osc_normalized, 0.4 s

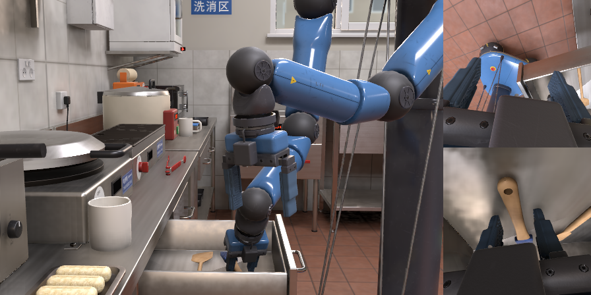R 392 -188 18, -24 -44 -87, 87 -49 1, 44. L 627 94 279, -12 3 -99, 20 -98 -5, 94. Camera 1223 635 493, -67 -72 -14, -73 68 0

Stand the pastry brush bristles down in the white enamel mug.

[-0.001, 0.000, -0.007, -0.004, 0.006, 0.000, 0.92, 0.000, 0.000, 0.000, 0.000, 0.000, 0.000, -1.00]
